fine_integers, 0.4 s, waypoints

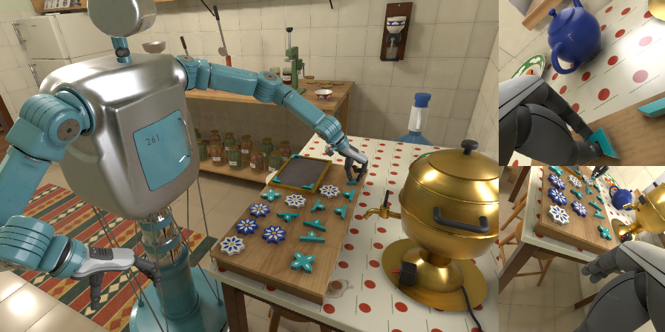R 307 -369 196, 0 0 -100, 57 82 0, 96, tips 15 -12 123, 21 106 124, 4 106 125. L 633 392 87, 0 0 -100, -94 -33 0, 0, tips 15 -36 125, 16 -58 126, 6 -43 74. Base. Camera 750 -607 694, -42 77 -48, 89 45 -8
30740,-36918,19557,9410,29955,-31,9600,1509,-1206,12307,2121,10566,12424,406,10634,12532,63328,39181,8740,25602,-18201,-50,0,1485,-3596,12515,1575,-5799,12628,604,-4345,7440,0,0,0

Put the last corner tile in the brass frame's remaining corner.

30746,-36914,19555,9411,29955,-34,9600,1500,-1198,12309,2123,10560,12426,403,10630,12534,63319,39203,9194,25630,-18174,-61,9,1593,-4298,12267,1664,-5223,12432,608,-4362,6978,13,-3,0
